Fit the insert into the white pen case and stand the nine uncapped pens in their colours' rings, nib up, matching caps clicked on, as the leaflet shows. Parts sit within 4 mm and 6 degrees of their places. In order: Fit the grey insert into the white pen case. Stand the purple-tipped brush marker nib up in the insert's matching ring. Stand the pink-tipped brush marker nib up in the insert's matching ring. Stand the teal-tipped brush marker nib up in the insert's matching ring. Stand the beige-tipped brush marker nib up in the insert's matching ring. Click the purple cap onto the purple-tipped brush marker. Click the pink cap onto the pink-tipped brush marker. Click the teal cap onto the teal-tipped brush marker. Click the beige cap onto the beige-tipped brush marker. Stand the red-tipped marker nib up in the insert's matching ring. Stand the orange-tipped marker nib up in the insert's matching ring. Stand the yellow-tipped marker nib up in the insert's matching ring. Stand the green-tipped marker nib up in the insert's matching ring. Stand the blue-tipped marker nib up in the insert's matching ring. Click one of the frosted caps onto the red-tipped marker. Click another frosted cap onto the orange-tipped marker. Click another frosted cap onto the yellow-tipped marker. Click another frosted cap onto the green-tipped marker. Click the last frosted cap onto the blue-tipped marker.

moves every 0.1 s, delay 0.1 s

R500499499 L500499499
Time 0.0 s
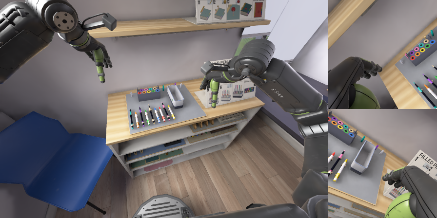C545 R547574348500600501486499599096t515488623i521606624m504606625r487607622l472604602e612563298 L444553356500600499515499401096t515512623i521394624m504394625r487393622l472396602e394535285

hold
R498499498500501501500
R496500497499501503500
R495500496497502505500e500499500
R493500495496503507500e503497498
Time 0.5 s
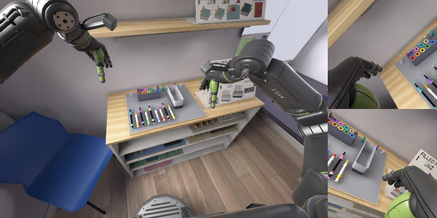C545 R546574347497600499487500599096t515488623i521606624m504606625r487607622l472604602e612563298 L444553356500600499515499401096t515512623i521394624m504394625r487393622l472396602e394535285

R491500494496504510500e503497497
R489500493494505512500e503498497
R488500492492506513500e502497498
R486499491491508515500e503496497
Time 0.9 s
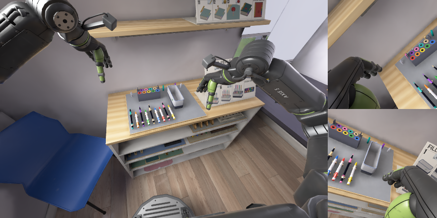C545 R542574345481598492493507600096t515488623i521606624m504606625r487607622l472604602e614562297 L444553356500600499515499401096t515512623i521394624m504394625r487393622l472396602e394535285

R485498490489509517500e504496496
R484497488487511519500e506496494
R484495487485513521500e506496493
R483492487482514522500e505496494
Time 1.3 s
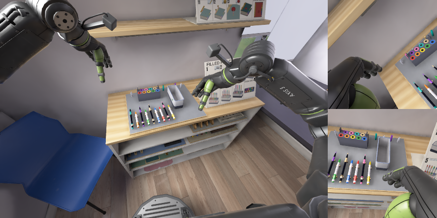C545 R534573340455587480504525597096t515488623i521606624m504606625r487607622l472604602e616560295 L444553356500600499515499401096t515512623i521394624m504394625r487393622l472396602e394535285

R483490488480516523500e506495493
R483487488477517524500e507495492
R484484488474519524500e508495491
R485480490471521525500e506495492
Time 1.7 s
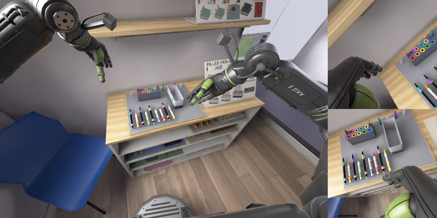C545 R526568335423557471512557582096t515488623i521606624m504606625r487607622l472604602e619558292 L444553356500600499515499401096t515512623i521394624m504394625r487393622l472396602e394535285

R487477492467522526500e506495491
R489474494464523526500e506495491
R492472497460523527500e509494488
R495471500457523527500e509495488
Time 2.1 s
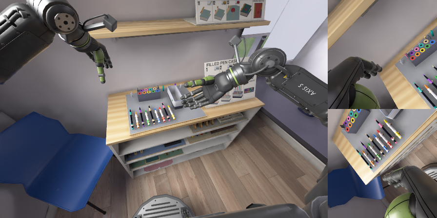C545 R520557332402511484504592540096t515488623i521606624m504606625r487607622l472604602e622556288 L444553356500600499515499401096t515512623i521394624m504394625r487393622l472396602e394535285

R499468503453523528500e508494487
R503467506449523529500e508494486
R507468509446522529500e508493486
R511472511445519529500e507495487
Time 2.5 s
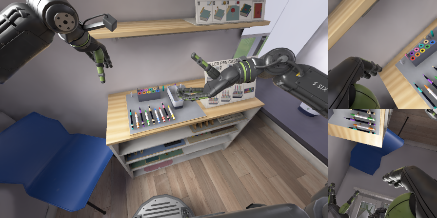C545 R520542337408472526465590474096t515488623i521606624m504606625r487607622l472604602e625553282 L444553356500600499515499401096t515512623i521394624m504394625r487393622l472396602e394535285

R514472514445517530500e507497486
R517475516446516531500e507497486
R519479518446515532500e507495487
R520483521448514533500e506496488
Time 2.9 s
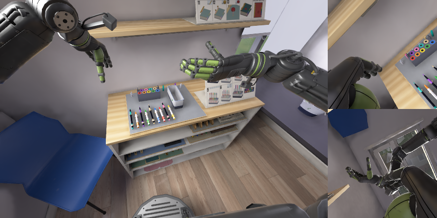C545 R528531345433477571426525438096t515488623i521606624m504606625r487607622l472604602e628551276 L444553356500600499515499401096t515512623i521394624m504394625r487393622l472396602e394535286

R522486523450514534500e505498490
R523491526452516533500e503498494
R522497527455517531500e501498498
R519503526460517528500
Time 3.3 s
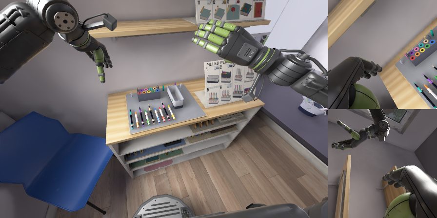C545 R539528357455511589422447468096t515488623i521606624m504606625r487607622l472604602e630550271 L444553356500600499515499401096t515512623i521394624m504394625r487393622l472396602e394535286

R515509523464517522500
R512513518468517516500e498495507
R509516512472516511500
R506522506473515508500
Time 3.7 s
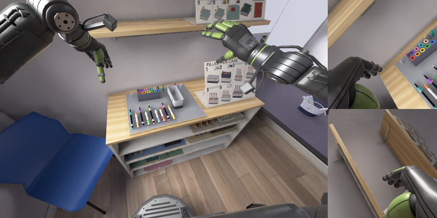C545 R546535367469546583441422521096t515488623i521606624m504606625r487607622l472604602e630547272 L444553356500600499515499401096t515512623i521394624m504394625r487393622l472396602e394535285

R506523502475514505500
R507525498476513503500
R507527495476512502500
R509527491477512500500
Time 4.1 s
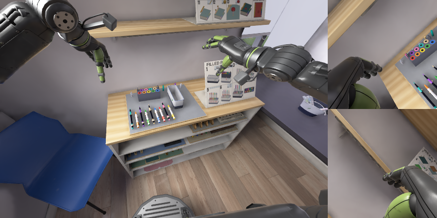C545 R550547367480573566455433560096t515488623i521606624m504606625r487607622l472604602e629547275 L444553356500600499515499401096t515512623i521394624m504394625r487393622l472396602e394535285

R511527489478511499500
R513526487478511499500 L499499498
R515525485479511499500
R516523484481510498500
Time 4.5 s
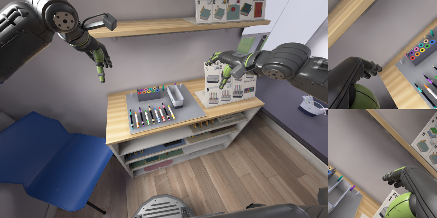C545 R555560361489591541467458585096t515488623i521606624m504606625r487607622l472604602e628546277 L444553356500600499515499401096t515512623i521394624m504394625r487393622l472396602e394535285

R515520483482509497500
R514517483484508498500
R513515484486507498500
R512513486488506498500
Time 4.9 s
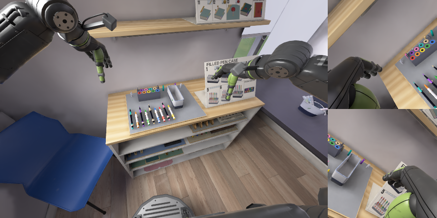C545 R562569354496598518478482596096t515488623i521606624m504606625r487607622l472604602e628546277 L444553356500600499515499401096t515512623i521394624m504394625r487393622l472396602e394535285

R509510487489505498500
R507507489491504498500
R505504491494503499500
R503502494496502499500
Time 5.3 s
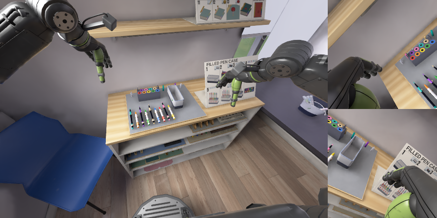C545 R567573348499600503485497599096t515488623i521606624m504606625r487607622l472604602e628546276 L443553356500600499515499401096t515512623i521394624m504394625r487393622l472396602e394535285

R501501496
hold
hold
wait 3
R499497498
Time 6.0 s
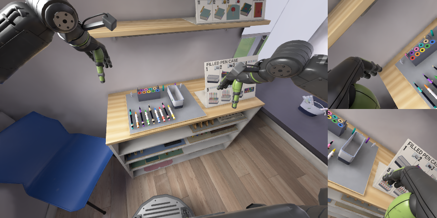C545 R567574347500600501486499599096t515488623i521606624m504606625r487607622l472604602e628546276 L444553356500600499515499401096t515512623i521394624m504394625r487393622l472396602e394535285

hold
hold
hold
L507513504t500491501i500509501m500509500r500510500l500507504
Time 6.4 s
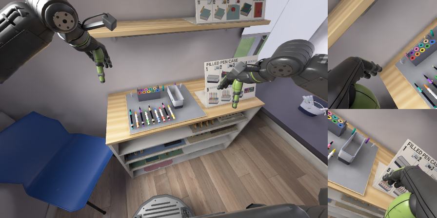C545 R567574347500600501486499599096t515488623i521606624m504606625r487607622l472604602e628546276 L444553356500600499515499401096t515512623i521394624m504394625r487393622l472396602e394535285

L515528510500501500500t500493502i500504501m500502500r500506500l500504502
R499499499 L521539515t501469503i499516503m500510500r500508500l500506503
L523543517501501500500t500496500i500504500m500505500
L524546516501501500500
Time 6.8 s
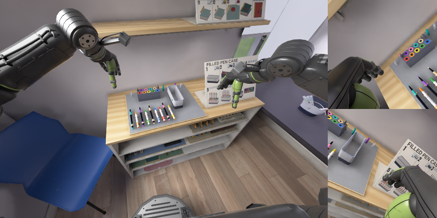C545 R567574347500600501486499599096t515488623i521606624m504606625r487607622l472604602e628546276 L450566361500600499514499401073t515493627i521406627m504402625r488402622l472404607e397540289

L524546516500502500500t500506499i500496499m500502500e515520512
L524545516t501475499i500512501m500509500e518519513
L524545516501501499500t500503500i500500499m500501500e521520513
L524546516501501499500t499509499i500497499m500498500
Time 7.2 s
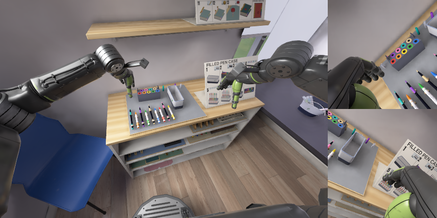C545 R567574347500600501486499599096t515488623i521606624m504606625r487607622l472604602e628546276 L461586369500600499512499401061t516486626i521412627m504409625r488404622l472405607e404548295

L523542516
L519537513501501500500
L514528510t500502499m500499500
L507514505
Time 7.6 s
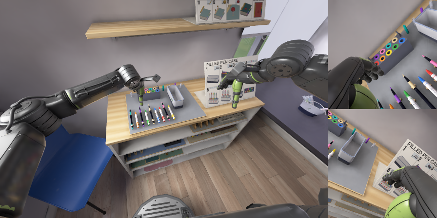C545 R567574347500600501486499599096t515488623i521606624m504606625r487607622l472604602e628546276 L470603376500600500510500400081t515501625i521405625m504405625r488404622l472405607e413558299

hold
hold
hold
L499499499
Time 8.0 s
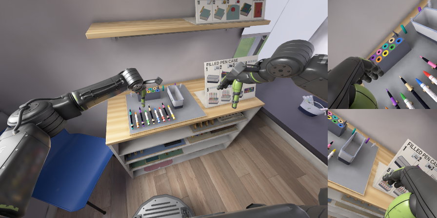C545 R567574347500600501486499599096t515488623i521606624m504606625r487607622l472604602e628546276 L471606377500600500510500401082t515501624i521405625m504405625r488404622l472405607e416560300

hold
hold
L499498498
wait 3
B502498501
B509492505
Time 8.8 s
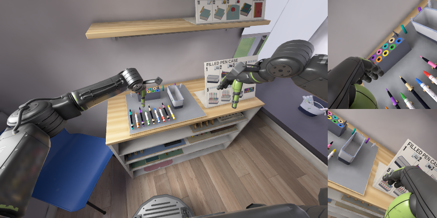C545 R567574347500600501486499599096t515488623i521606624m504606625r487607622l472604602e628546276 L471606377500600500510500401082t515501624i521405625m504405625r488404622l472405607e416560300

B520483511
B531475517
B539468521
B545463524
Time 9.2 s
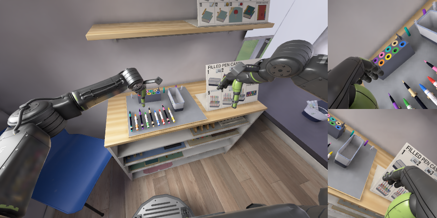C544 R567573348500600501486499599096t515488623i521606624m504606625r487607622l472604602e629546278 L472605378500600501510501401082t515501624i521405625m504405625r488404622l472405607e417560303

B548460526
B548460526
B546462525
B543465523
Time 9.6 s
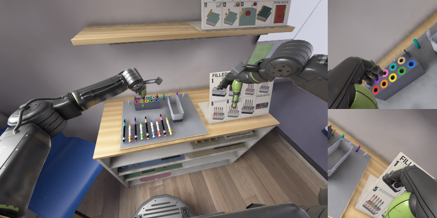C545 R567574347500600501486499599096t515488623i521606624m504606625r487607622l472604602e627546276 L471606377500600500510500401082t515501624i521405625m504405625r488404622l472405607e416560300

B536470520
B527477515
L498498497500501500500 B517486510
B508494504
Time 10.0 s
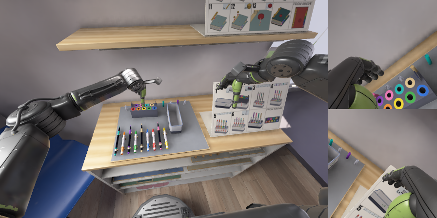C545 R566574346500600500486500599096t515488623i521606624m504606625r487607622l472604602e627546275 L471606376500600500510500401082t515501624i521405625m504405625r488404622l472405607e414559298

L497497496
hold
hold
hold
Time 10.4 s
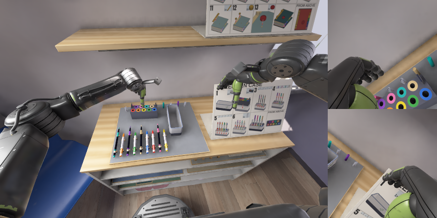C545 R567573346500600501486499599096t515488623i521606624m504606625r487607622l472604602e628546276 L471605376500600500509500400082t515501624i521405625m504405625r488404622l472405607e415560300

hold
hold
hold
hold
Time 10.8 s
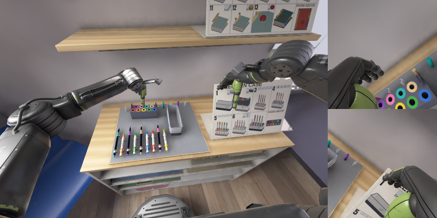C545 R567574347500600501486499599096t515488623i521606624m504606625r487607622l472604602e628546276 L471606377500600500509500400082t515501624i521405625m504405625r488404622l472405607e416560300

hold
L499511498500501500500
L499523497
L498527496500501500500
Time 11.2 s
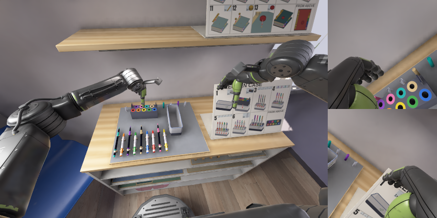C545 R567574347500600501486499599096t515488623i521606624m504606625r487607622l472604602e628546276 L471607377500600500509500400082t515501624i521405625m504405625r488404622l472405607e416561300

L498522497
L499518498
L499515499
L500514499500501500500
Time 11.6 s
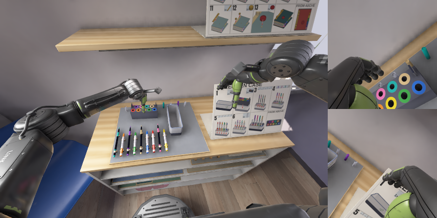C545 R567574347500600501486499599096t515488623i521606624m504606625r487607622l472604602e628546276 L471618376500600500508500400082t515501624i521405625m504405625r488404622l472405607e415566299

L500513499
L499507499
L499501499
hold
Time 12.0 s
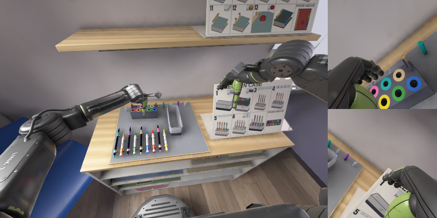C545 R567574347500600501486499599096t515488623i521606624m504606625r487607622l472604602e628546276 L471623376500600500507500400082t515501624i521405625m504405625r488404622l472405607e416569298

hold
Lt500487500i500511500m500512500r500512500l500512502
hold
Lt500488500i500511500m500512500r500511500l500508501
Lt500501500i500501500m500501500r500506500l500502500
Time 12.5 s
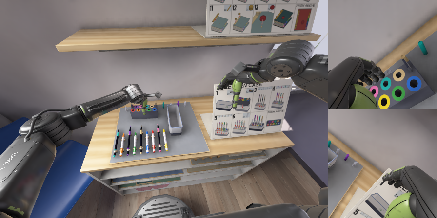C545 R567574347500600501486499599096t515488623i521606624m504606625r487607622l472604602e628546276 L471623376500600500507500400063t515492624i521414626m504414626r488413622l472415609e416569298

Lt501485498i500508499m500504499r500506500l500503500
Lt503462491i500520497m500511498r500505500l500504500
Lt506444477i500531493m500517496r500508499
Lt505447476i499531492m500516496r501510498
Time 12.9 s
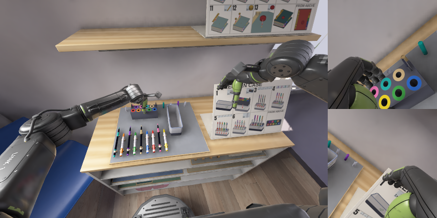C545 R567574347500600501486499599096t515488623i521606624m504606625r487607622l472604602e628546276 L471623376500600500507500400051t516484624i521419625m504419625r487419622l472419609e416569298

L499491499t504449478i499532492m501519496r501509498l500504500
L499477498t503456483i500528494m501517496r501508499e497487502
L501467497501504500500t501463488i500523496m501514497r500505499e495482502
L505467494500511500500t499470492i500519497m500511498r500504500e493484500
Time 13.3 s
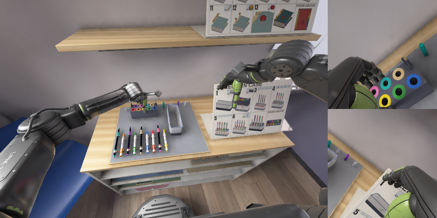C545 R567574347500600501486499599096t515488623i521606624m504606625r487607622l472604602e628546276 L471619375500600500507500400049t517483624i521419625m504419625r488420621l472423609e415567299

L508473492500516500500t498478496i500514499m500509499r500503500e493489499
L509481491500518500500t497487497i500510499m500506499r500502500e493492498
L510486491500519499500t498490498i500507499m500505499e494495498
L511488491500519499500t499492499i500505500m500504500r500501500e496495499
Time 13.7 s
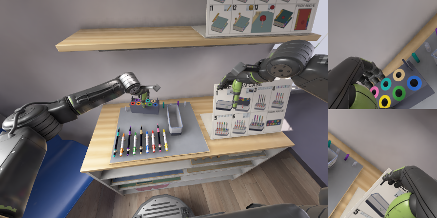C545 R567574347500600501486499599096t515488623i521606624m504606625r487607622l472604602e628546276 L474608373499600500486500401051t515485625i521419625m504419625r487420622l472424609e412561298

L513489491500519500500t500486499i500507500m500505500r501502500
L514489491500519500500t501477496i500512499m501507499r501503500
L515490491500519500500t502466492i500518497m501510498r500505499
L516492491500519500500r500505499
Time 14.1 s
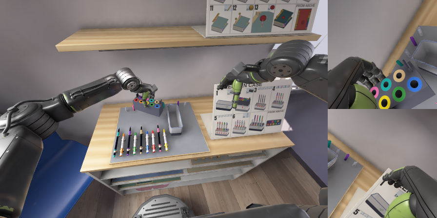C545 R567574347500600501486499599096t515488623i521606624m504606625r487607622l472604602e628546276 L480604370500600500459500409051t514486624i521420626m504420626r488420622l472424609e411559298

L517492491500520500500l500501500
L518493491500519499500t502470493i499516497m500510498
L519494492500519499500t501472494i499515498m500509498
L521495492500519500500t501475495i500513498m500508498r500504500
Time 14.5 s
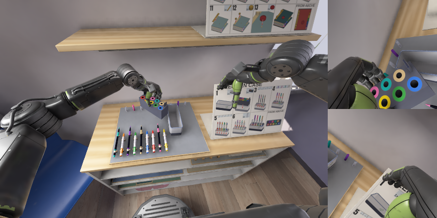C545 R567574347500600501486499599096t515488623i521606624m504606625r487607622l472604602e628546276 L487601367500600500435500424050t515485624i521420625m504420626r488420622l472424609e414559299

L522495492500519500500t501478496i500512499r500503500
L522496492500519500500t501479497i500511499m500507499
L523497492500519500500t501480497i500510499m500506499
L525497492501519500500t500481497
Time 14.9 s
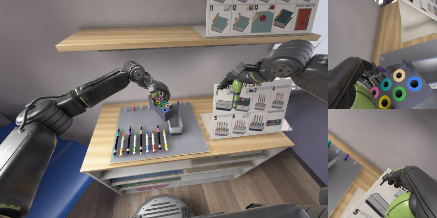C545 R567574347500600501486499599096t515488623i521606624m504606625r487607622l472604602e628546276 L497599364500600500416500446051t515486625i521420626m504420625r487420622l472425609e420560302

L526498492501519500500
L527498492500519500500t501479496i500511498
L526499493500518500500t501477496i500512499m500507499e531497506
L525500493500517500500i499512498e532496505
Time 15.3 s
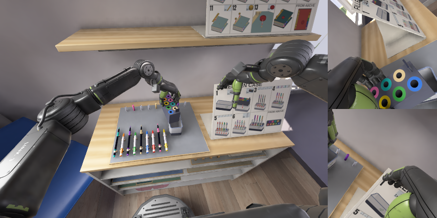C545 R567574347500600501486499599096t515488623i521606624m504606625r487607622l472604602e628546276 L509599361500600500404500472051t515486624i521420626m504420626r487420622l472425609e431561305

L518499495501513500500t501475495i499513498m500508498
L509499496
hold
L498499499500500499500
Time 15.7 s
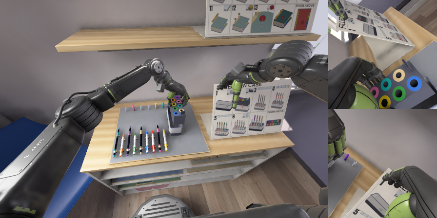C545 R567574347500600501486499599096t515488623i521606624m504606625r487607622l472604602e627546276 L517599359500600500401500490051t515486624i520420625m504420625r487420622l472425609e440560306

hold
hold
L499499498
L497501497500501500500
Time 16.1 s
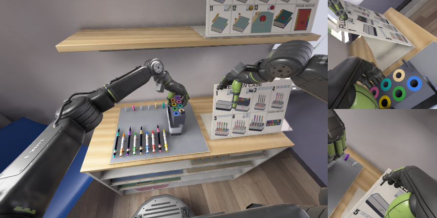C545 R567574347500600501486499599096t515488623i521606624m504606625r487607622l472604602e628546276 L517599360501600500401501490051t515486624i520420625m504420625r487420622l472425609e441560306

L495502497
L495503497500502500500
L496503497
L497503497500501500500
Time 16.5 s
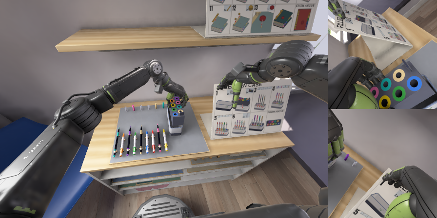C545 R567574347500600501486499599096t515488623i521606624m504606625r487607622l472604602e628546276 L515601359500600500400500492051t515486624i520420625m504420625r487420622l472425609e439561306

L497504497500501500500
L497504497
L498504498
L499504499
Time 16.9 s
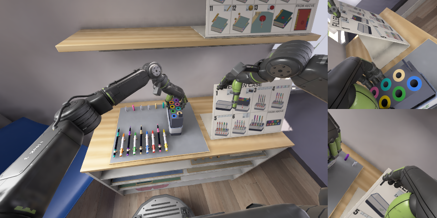C545 R567574347500600501486499599096t515488623i521606624m504606625r487607622l472604602e628546276 L514603358500600500400500493051t515486624i520420625m504420625r487420622l472425609e438562306

L499505499
L499504499
hold
hold
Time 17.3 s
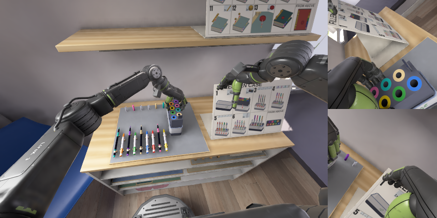C545 R567574347500600501486499599096t515488623i521606624m504606625r487607622l472604602e628546276 L514605358500600500400500493051t515486624i520420625m504420625r487420622l472425609e438564306

hold
hold
L500507498
L500516498
L500521499
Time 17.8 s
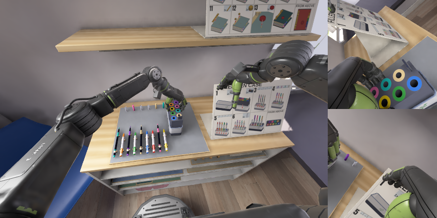C545 R567574347500600501486499599096t515488623i521606624m504606625r487607622l472604602e628546276 L515608358500600500400500493051t515486624i520420625m504420625r487420622l472425609e439564305

L502520499t500475494
L512515498
L522508497e520496502
L530503496e526487504
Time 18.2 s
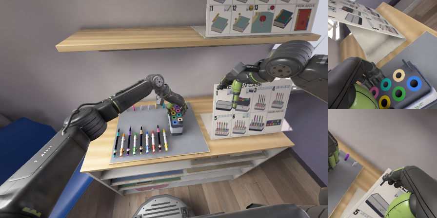C545 R567574347500600501486499599096t515488623i521606624m504606625r487607622l472604602e628546276 L518616358500600500400500493050t515486624i520420625m504420625r487420622l472425609e442569305

L531500497e528485503
L528498497e528490501
L521498497t500476496
L511498497
